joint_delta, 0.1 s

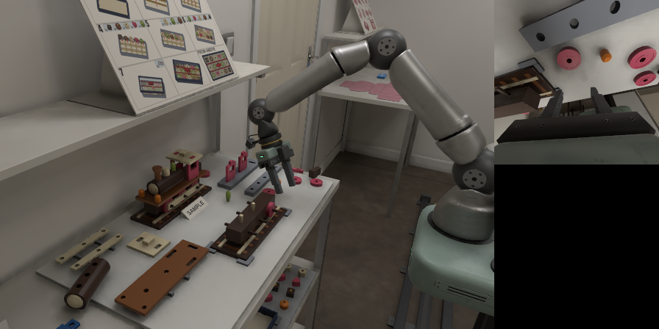R joints 10 42 26 90 -5 76 29, 506 96 56, -45 11 -89, -23 -97 0, 54. Torso joints 454. Base. Camera 167 1047 591, 40 -81 -43, -89 -46 4

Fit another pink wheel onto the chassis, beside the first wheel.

R485595488347510627494500 B500500500
